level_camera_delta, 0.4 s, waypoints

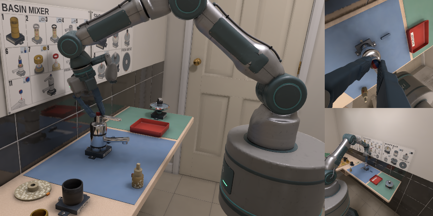R -201 308 902, 31 93 17, 82 -35 45, 19. Base. Camera 472, 2 30 95, 100 -7 0

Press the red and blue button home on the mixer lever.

R500498500500500500503 B500500500
